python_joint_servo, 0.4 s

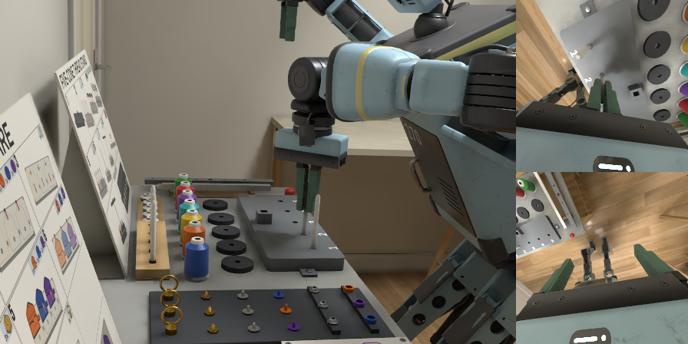R joints 160 34 -90 100 -52 105 -109, 406 -148 336, 0 0 -100, 0 -100 0, 110. L joints 143 68 -112 126 -82 86 -62, 405 311 77, 0 0 -100, 88 -47 0, 6. Torso joints 382. Base. Camera 573 1288 383, -8 -96 -25, -100 7 7
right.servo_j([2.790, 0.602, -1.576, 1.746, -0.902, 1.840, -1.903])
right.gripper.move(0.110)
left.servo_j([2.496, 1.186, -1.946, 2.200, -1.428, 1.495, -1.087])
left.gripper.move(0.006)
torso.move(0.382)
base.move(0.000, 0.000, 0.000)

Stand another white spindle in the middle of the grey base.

left.servo_j([2.497, 1.188, -1.946, 2.207, -1.437, 1.494, -1.081])
left.gripper.move(0.026)
